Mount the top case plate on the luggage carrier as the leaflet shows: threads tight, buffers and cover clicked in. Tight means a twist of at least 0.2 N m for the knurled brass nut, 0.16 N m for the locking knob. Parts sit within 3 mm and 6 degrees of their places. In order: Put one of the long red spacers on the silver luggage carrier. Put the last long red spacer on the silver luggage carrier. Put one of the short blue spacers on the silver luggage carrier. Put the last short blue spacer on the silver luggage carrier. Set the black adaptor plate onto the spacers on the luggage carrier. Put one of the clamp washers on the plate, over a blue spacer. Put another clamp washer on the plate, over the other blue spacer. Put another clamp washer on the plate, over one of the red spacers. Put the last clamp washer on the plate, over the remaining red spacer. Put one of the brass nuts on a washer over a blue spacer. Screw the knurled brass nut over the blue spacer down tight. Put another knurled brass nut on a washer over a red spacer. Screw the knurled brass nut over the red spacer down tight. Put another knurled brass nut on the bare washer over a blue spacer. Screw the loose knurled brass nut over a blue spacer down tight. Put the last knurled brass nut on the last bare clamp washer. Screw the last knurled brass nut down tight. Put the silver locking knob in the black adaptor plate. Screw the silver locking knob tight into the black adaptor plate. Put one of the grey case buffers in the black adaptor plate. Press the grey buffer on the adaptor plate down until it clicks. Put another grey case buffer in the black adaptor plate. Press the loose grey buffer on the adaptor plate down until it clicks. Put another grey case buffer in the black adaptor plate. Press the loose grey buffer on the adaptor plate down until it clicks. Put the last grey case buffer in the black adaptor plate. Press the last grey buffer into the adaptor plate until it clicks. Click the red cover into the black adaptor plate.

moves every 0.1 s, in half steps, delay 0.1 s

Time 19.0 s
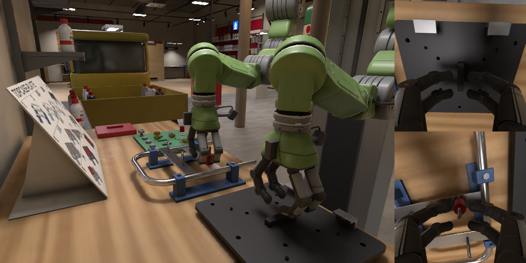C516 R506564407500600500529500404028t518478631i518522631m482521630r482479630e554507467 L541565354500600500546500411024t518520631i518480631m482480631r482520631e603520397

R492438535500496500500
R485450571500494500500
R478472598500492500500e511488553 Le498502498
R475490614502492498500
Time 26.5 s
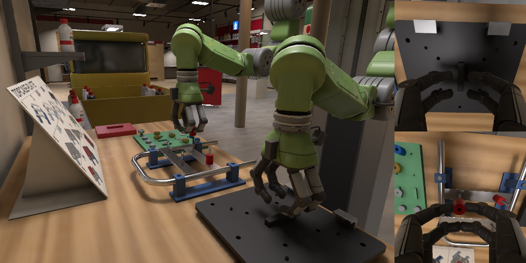C516 R495552428500600500555500416014t518484630i518514631m482506628r482494628e553502477 L541565354500600500546500411024t518520631i518480631m482480631r482520631e603521397

R502514502
R502518502
R502522502
R502524502
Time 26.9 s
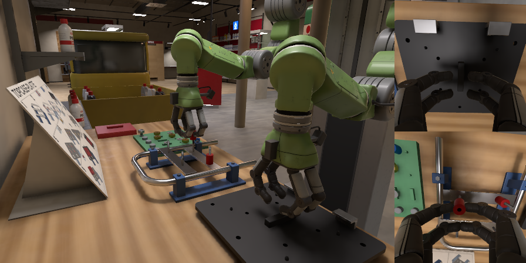C516 R495555428500600500555500416014t518484630i518514631m482506628r482494628e553503477 L541565354500600500546500411024t518520631i518480631m482480631r482520631e603521397

R502522502
R502512502
hold
hold
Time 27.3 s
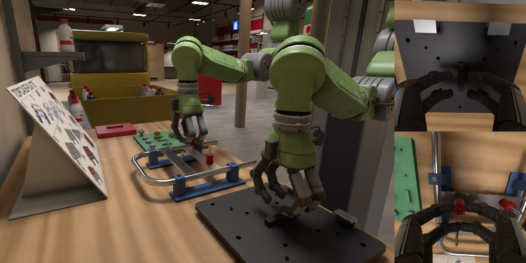C516 R495559428500600500555500416014t518484630i518514631m482506628r482494628e554505477 L541565354500600500546500411024t518520631i518480631m482480631r482520631e603521397

hold
hold
R500514500
R500526500
R502526502
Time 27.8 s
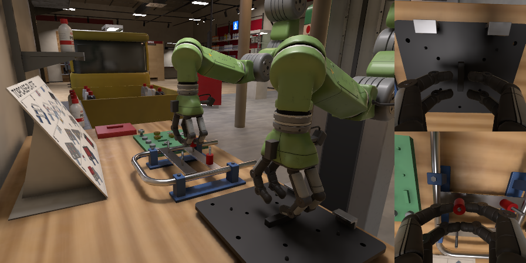C516 R495561427500600500555500416014t518484630i518514631m482506628r482494628e554506477 L541565354500600500546500411024t518520631i518480631m482480631r482520631e603521397

R502520502
R502512502
hold
hold
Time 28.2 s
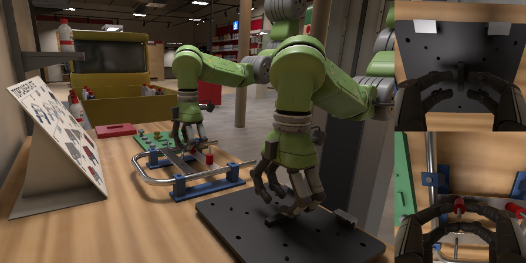C516 R495565428500600500555500416014t518484630i518514631m482506628r482494628e554508477 L541565354500600500546500411024t518520631i518480631m482480631r482520631e603521397

hold
hold
R502500502
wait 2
Rt500503499i500494497m500498499r500502499
Rt500501500i500499500m500499500r500501500
Rt500499500i500501500m500501500r500499500
Rt500498500i500502500m500502500r500498500
Rt500498500i500502500m500503500r500497500
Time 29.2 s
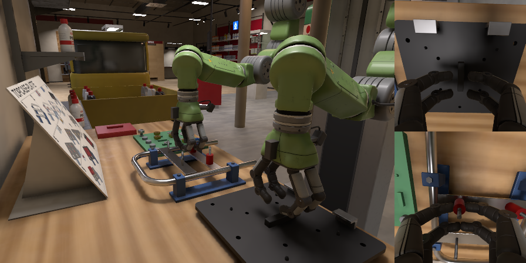C516 R495565428500600500555500416016t518483631i518515631m482507628r482493628e554508477 L541565354500600500546500411024t518520631i518480631m482480631r482520631e603521397

Rt500497500i500503500m500503500r500497500
Rt500493499i500507499m500512501r500488501
Rt500496500i500505500m500512502r500488502
Rt500499500i500504500
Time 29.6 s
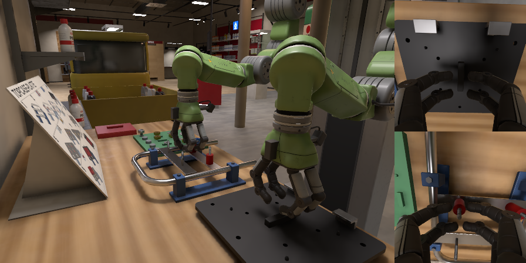C516 R495565428500600500555500416026t518477630i518520631m482514629r482486629e554508477 L541565354500600500546500411024t518520631i518480631m482480631r482520631e603521397

Ri500501500m500505501r500495501
hold
hold
hold
Re496516498 Le498498498
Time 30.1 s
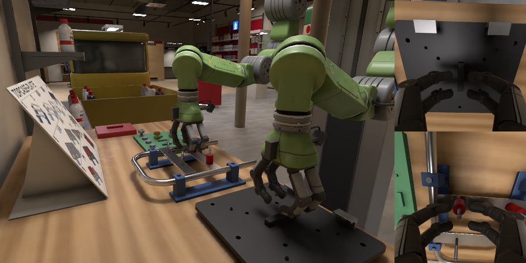C516 R495565428500600500555500416028t518478631i518522631m482521630r482479630e554508477 L541565354500600500546500411024t518520631i518480631m482480631r482520631e603521397

hold
hold
hold
hold
R502496502
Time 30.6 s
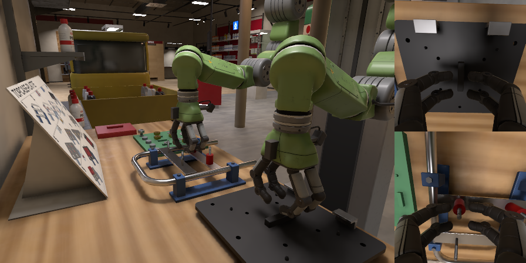C516 R495565428500600500555500416028t518478631i518522631m482521630r482479630e554510477 L541565354500600500546500411024t518520631i518480631m482480631r482520631e603520397

R502476502
R502454504500498500500
R506444519500480500500
R510448539500454500500
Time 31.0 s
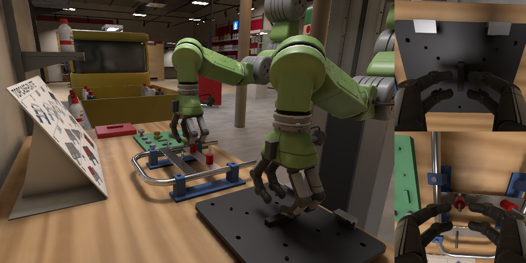C516 R495557429500600499559500419028t518478631i518522631m482521630r482479630e554507478 L541565354500600500546500411024t518520631i518480631m482480631r482520631e603520397

R516464566500426500500
R520484586502406500500
R523504597502394500500
R523518597502392500500
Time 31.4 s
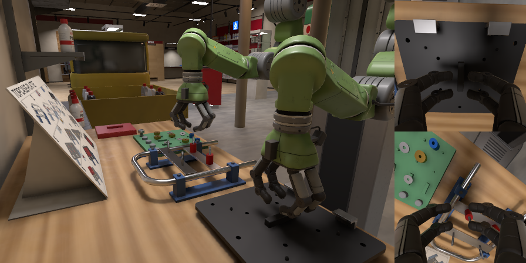C516 R499553445499600499595501470028t518478631i518522631m482522630r482479630e563504488 L541565354500600500546500411024t518520631i518480631m482480631r482520631e603520397

R521532593502392498500
R519542588504392500500
R518550584502392500500
R518554580502396500500
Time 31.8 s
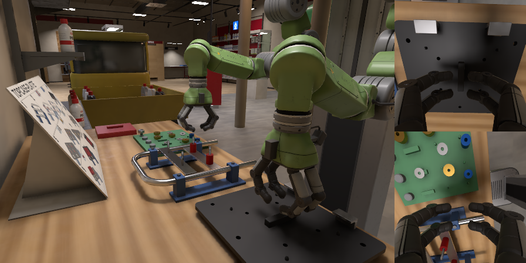C516 R502560461500600499593501537028t518478631i518522631m482522630r482479630e570504495 L541565354500600500546500411024t518520631i518480631m482480631r482520631e603520396

R517548570502414500500
R502498502500500500500
R495478473
hold
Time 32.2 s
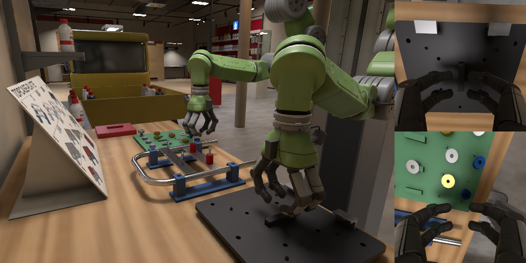C516 R504564468500600499578501563028t518478631i518522631m482522630r482478630e576505498 L541565354500600500546500411024t518520631i518480631m482480631r482520631e603520396

hold
hold
hold
hold
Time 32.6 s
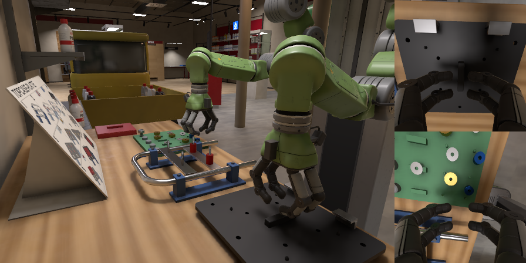C516 R504564467500600499579500561028t518478631i518522631m482522630r482478630e575504498 L541565354500600500546500411024t518520631i518480631m482480631r482520631e603520397

Re498524500 Le498498500
hold
hold
hold
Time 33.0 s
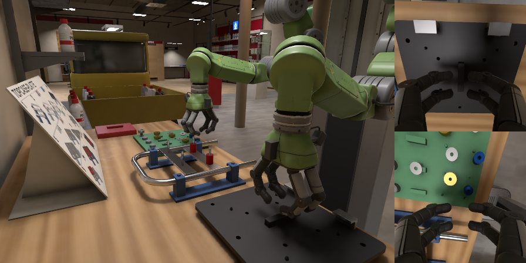C516 R504564467500600499579500561028t518478631i518522631m482522630r482478630e575508498 L541565354500600500546500411024t518520631i518480631m482480631r482520631e603520397

R506508519500480500500
R511516535500460500500
R512524539502456500500
R502498502500500500500
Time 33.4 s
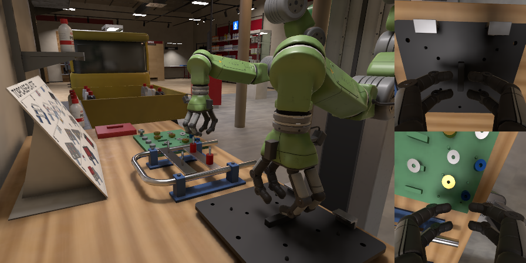C516 R505566472500600499567500574028t518478631i518522631m482522630r482478630e576507498 L541565354500600500546500411024t518520631i518480631m482480631r482520631e603520397

hold
hold
R502502500
hold
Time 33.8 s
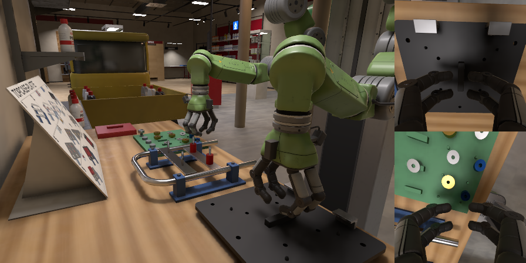C516 R504566471501600499570500572028t518478631i518522631m482522630r482478630e576507498 L541565354500600500546500411024t518520631i518480631m482480631r482520631e603520397

hold
hold
Re498520500 Le498498500
hold
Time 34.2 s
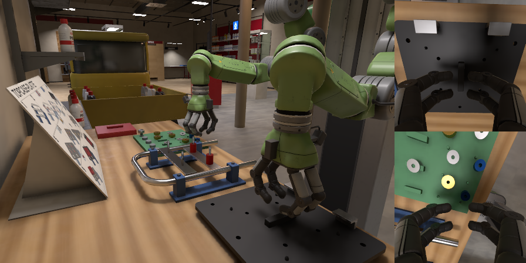C516 R505566471500600499570500572028t518478631i518522631m482522630r482478630e576509498 L541565354500600500546500411024t518520631i518480631m482480631r482520631e603520397

hold
R503504510500490500500
R506512521500480500500
R508518523500476502500
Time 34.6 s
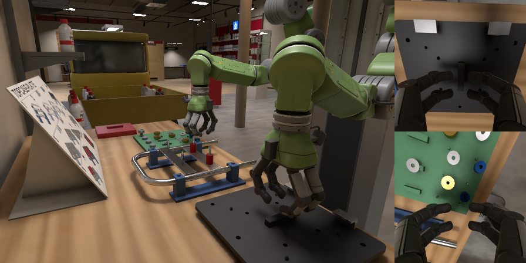C516 R505567472500600499566500575028t518478631i518522631m482522630r482478630e577510499 L541565354500600500546500411024t518520631i518480631m482480631r482520631e603520397

R506518519502480502500
R505512511502488500500
R500500500500500500500
hold
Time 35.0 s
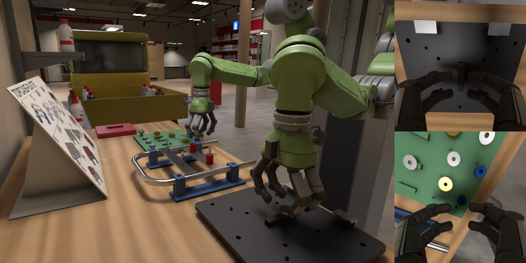C516 R505568474500600499561501579028t518478631i518522631m482522630r482478630e578510499 L541565354500600500546500411024t518520631i518480631m482480631r482520631e603520397

hold
hold
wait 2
Re500510500
hold
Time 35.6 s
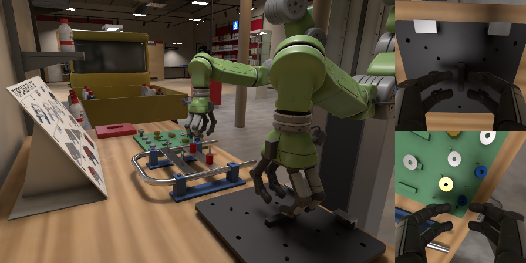C516 R505568474500600499560501580028t518478631i518522631m482522630r482478630e578510499 L541565354500600500546500411024t518520631i518480631m482480631r482520631e603520397

R502502502
R502498500
R502498500
hold
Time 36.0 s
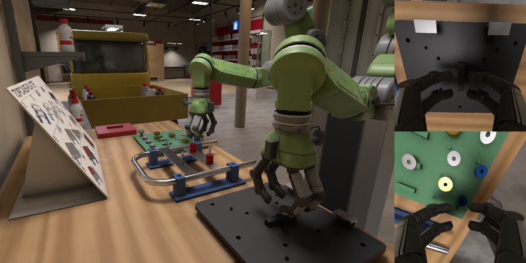C516 R505568474500600499561501580028t518478631i518522631m482522630r482478630e578512499 L541565354500600500546500411024t518520631i518480631m482480631r482520631e603520397

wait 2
Rt500502500i500499500
Rt500507500i500493500m500494501r500506501
Rt500506500i500489500m500489501r500511501
Ri500495500m500490500r500510500
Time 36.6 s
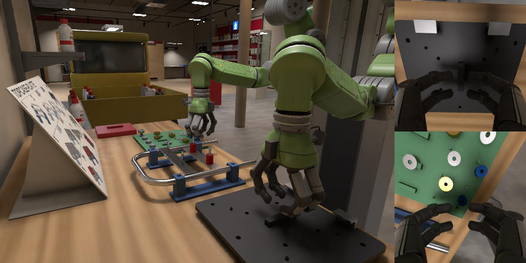C516 R505568474500600499561501580020t518482631i518519631m482519631r482481631e578512499 L541565354500600500546500411024t518520631i518480631m482480631r482520631e603520397

Rt500502500i500494500m500494500r500506500
Rt500502500
Rt500503500m500499500r500501500
Rt500504500
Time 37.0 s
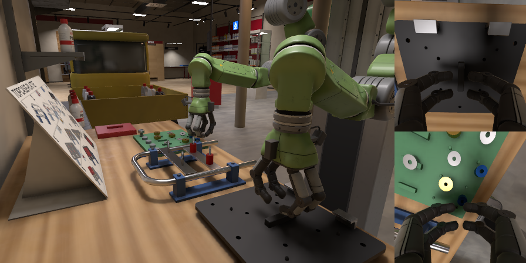C516 R505568474500600499561501580010t518486631i518512631m482511631r482489631e578512499 L541565354500600500546500411024t518520631i518480631m482480631r482520631e603520397

Rt500501499i500496498m500496498r500504498
R501486494t500502500i500500499m500500499r500500499
R500468484i500501500m500501500r500499500
R496454457r500498501e477490488
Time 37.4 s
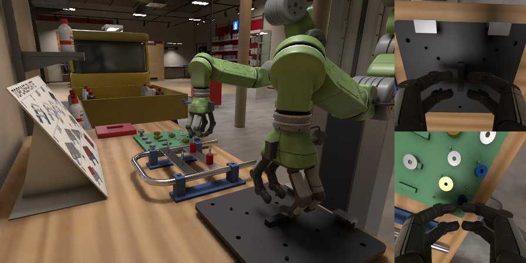C516 R505567473500600499561501580005t518488630i518509630m482509630r482491630e578511499 L541565354500600500546500411024t518520631i518480631m482480631r482520631e603520397

R495450429e462494478
R493448411e455490469
R491448405500502500500
R491450405
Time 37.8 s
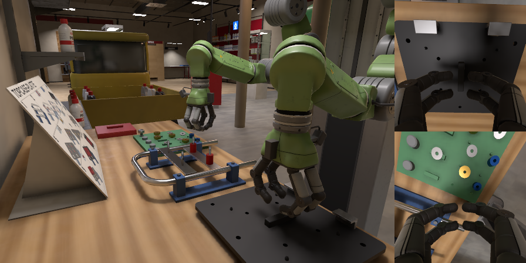C516 R503558460499600500561501580006t518489631i518511631m482511630r482489631e571509495 L541565354500600500546500411024t518520631i518480631m482480631r482520631e603521396

R492452403
R492458399
R490464395
R491474389498502500500
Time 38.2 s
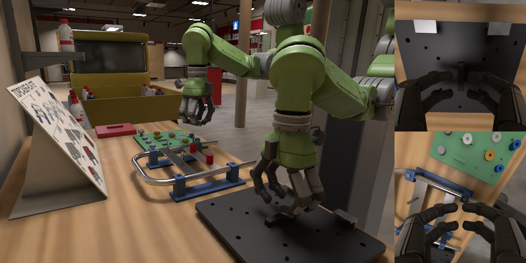C516 R501547436500600500561500579006t518489631i518511631m482511630r482489631e558503481 L541565354500600500546500411024t518520631i518480631m482480631r482520631e603521397

R490484382
R488494380
R488500382
R490506397496502502500e467478428
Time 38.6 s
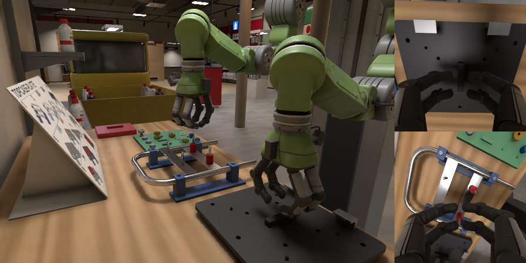C516 R498545412500600501562499578006t518489631i518511631m482511630r482489631e548498464 L541565354500600500546500411024t518520631i518480631m482480631r482520631e603521397

R494508415
R497508447
R498504480
hold
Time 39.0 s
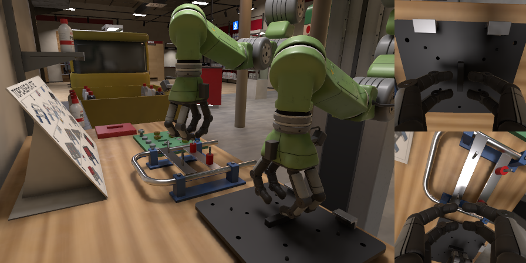C516 R497546396500600500563500578006t518489631i518511631m482511630r482489631e545495456 L541565354500600500546500411024t518520631i518480631m482480631r482520631e603521397

hold
hold
hold
hold
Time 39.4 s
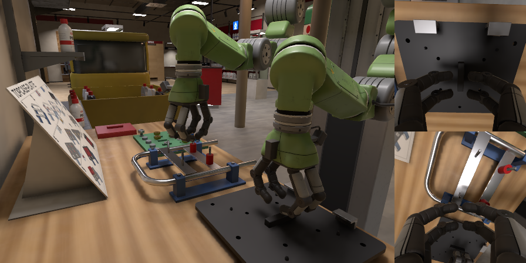C516 R496546396500600499563501578006t518489631i518511631m482511630r482489631e545495456 L541565354500600500546500411024t518520631i518480631m482480631r482520631e603521397

R500498504
R500498504
hold
hold
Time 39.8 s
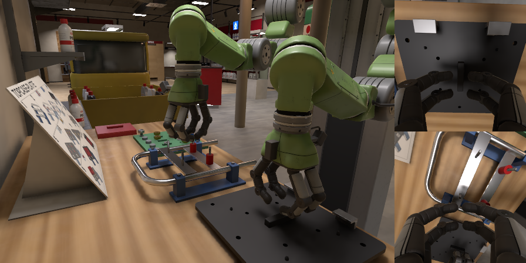C516 R496546396500600499563501578006t518489631i518511631m482511630r482489631e545495456 L541565354500600500546500411024t518520631i518480631m482480631r482520631e603521397

hold
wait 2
R503502528t500497500i500503500m500502500r500497500
R508508559500498500500t500492500i500508500m500508500r500492500
R511514590t500489500i500511500m500511500r500490500
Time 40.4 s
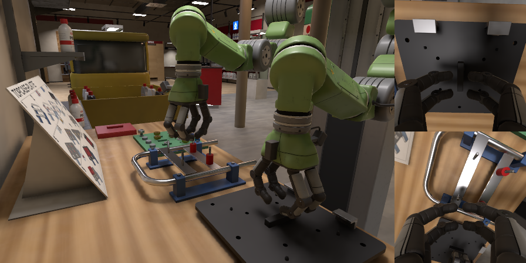C516 R497547401499600499562501578012t518486631i518514631m482513630r482486631e547498460 L541565354500600500546500411024t518520631i518480631m482480631r482520631e603521397

R514516606500498500500t500492500r500492500
R513518616502498498500i500505500m500505500 L502498504
R512518618502496498500
R513518616
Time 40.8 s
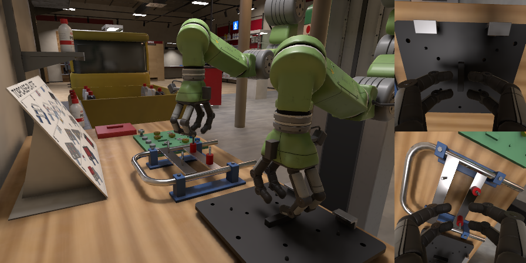C516 R499550421499600498561502579028t518478631i518522631m482522631r482479631e553503472 L541565354500600500546500411024t518520631i518480631m482480631r482520631e603521397

R515520616502496498500
R515518616
R515518616504498500500
R513524614504498500500
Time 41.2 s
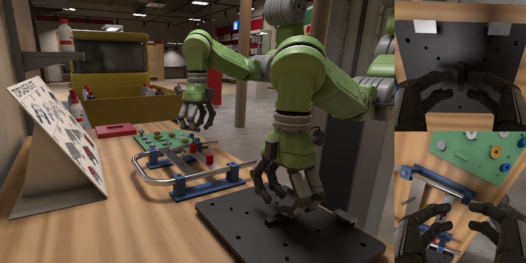C516 R502554444500600498559502580028t518478631i518522631m482522631r482478631e563507487 L541565354500600500546500411024t518520631i518480631m482480631r482520631e603521397

R513534612504496498500
R512546604502496498500
R513558594
R511558573502498500500
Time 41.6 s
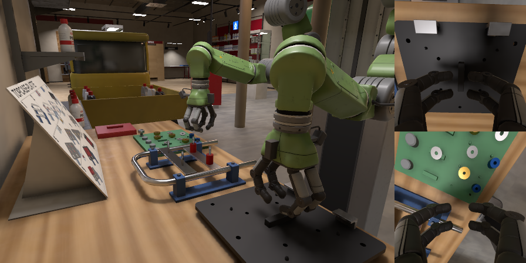C516 R504561466500600499558501582028t518478631i518522631m482522631r482478631e573510497 L541565354500600500546500411024t518520631i518480631m482480631r482520631e603521396

R502500500500500500500
hold
hold
hold
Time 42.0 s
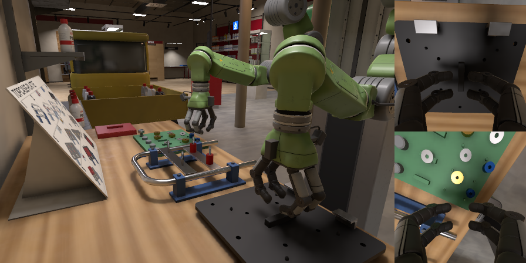C516 R505563469500600499558501582028t518478631i518522631m482522631r482478631e575511498 L541565354500600500546500411024t518520631i518480631m482480631r482520631e603521397

R502498502
hold
hold
Re496512498 Le498498500
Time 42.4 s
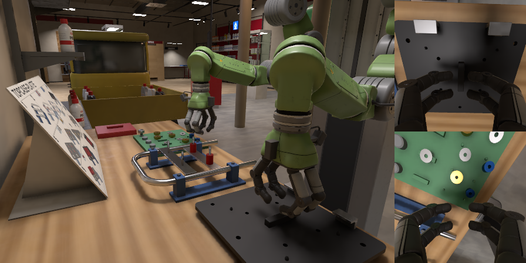C516 R505563469500600499558501582028t518478631i518522631m482522631r482478631e576511498 L541565354500600500546500411024t518520631i518480631m482480631r482520631e603521397

Re496520498 Le498496500
R503506510
R505514527
R507524533502500500500
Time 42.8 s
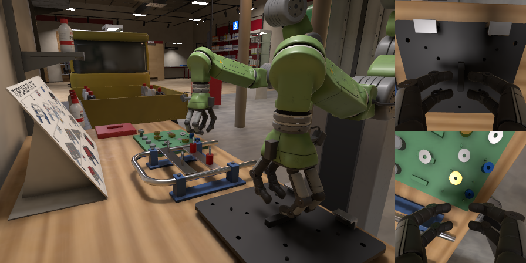C516 R505564470500600499557501582028t518478631i518522631m482522631r482478631e575514498 L541565354500600500546500411024t518520631i518480631m482480631r482520631e603520397

R502498502500500500500
hold
hold
R502502500
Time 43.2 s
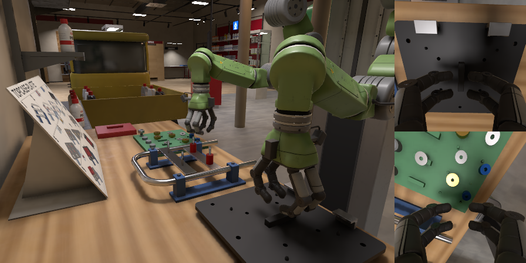C516 R505564471500600499557501582028t518478631i518522631m482522631r482478631e576514498 L541565354500600500546500411024t518520631i518480631m482480631r482520631e603520397

hold
hold
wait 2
R502500502
R503508510
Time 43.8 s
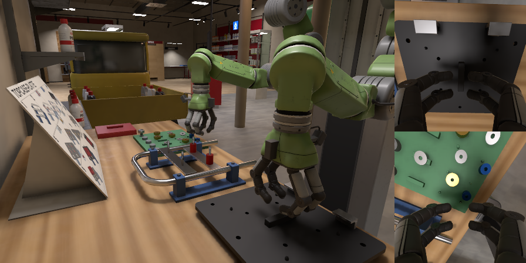C516 R505565471500600499558501582028t518478631i518522631m482522631r482478631e576514498 L541565354500600500546500411024t518520631i518480631m482480631r482520631e603520397

R504516520
R506522521502498500500
R504522517
R503516510
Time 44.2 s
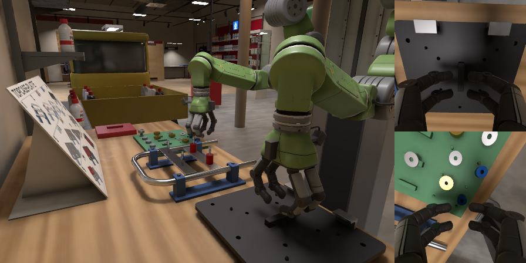C516 R506569475500600500557500582028t518478631i518522631m482522631r482478631e578516499 L541565354500600500546500411024t518520631i518480631m482480631r482520631e603520397

hold
hold
hold
R502512502
R502524504
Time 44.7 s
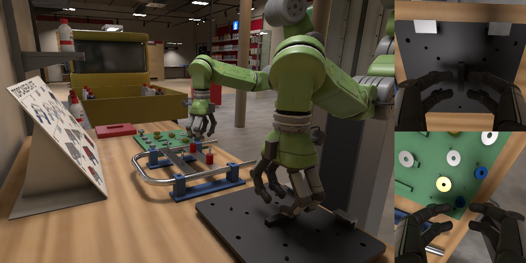C516 R506570475500600500557500582028t518478631i518522631m482522631r482478631e578516499 L541565354500600500546500411024t518520631i518480631m482480631r482520631e603520397

R500526504
R500520502
R502512500
hold
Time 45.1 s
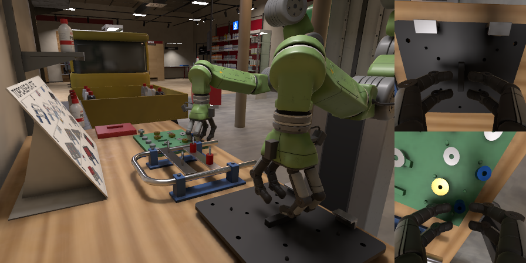C516 R505575475500600500557500582028t518478631i518522631m482522631r482478631e578518499 L541565354500600500546500411024t518520631i518480631m482480631r482520631e603520397

hold
hold
hold
Re500526500
R504500500
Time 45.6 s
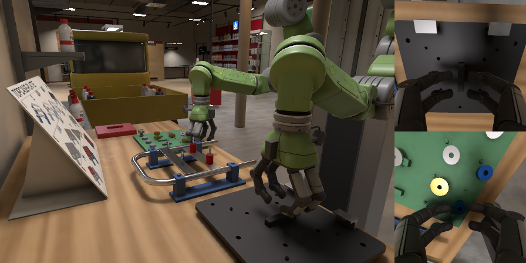C516 R506575475500600500557500582028t518478631i518522631m482522631r482478631e579519499 L541565354500600500546500411024t518520631i518480631m482480631r482520631e603520397

hold
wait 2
Rt500506500i500494500m500494500r500506500
Ri500489500m500489500r500511500
Rr500505500
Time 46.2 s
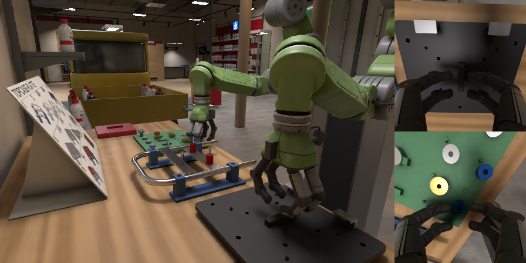C516 R506575475500600500557500582026t518479631i518521631m482521631r482479631e579520499 L541565354500600500546500411024t518520631i518480631m482480631r482520631e603520397

Rt500503500i500495500m500495500r500505500
Rt500500499i500498498m500499499r500502499
Rt500503496i500493495m500496496r500507496
Rt500506495i500489493m500491494r500510494
